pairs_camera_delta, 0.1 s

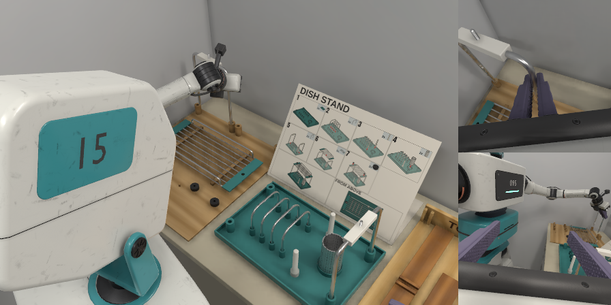R 226 287 648, -82 -29 50, 57 -57 59, 128. L -1 -206 1371, 22 -4 98, 97 11 -21, 9. Base. Camera 990, -7 -73 -68

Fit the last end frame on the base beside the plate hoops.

R: position x=+0 y=+0 z=+0 | L: position x=+0 y=+7 z=-11 rotation rx=+0.6 ry=+1.5 rz=+1.6 grip=-9
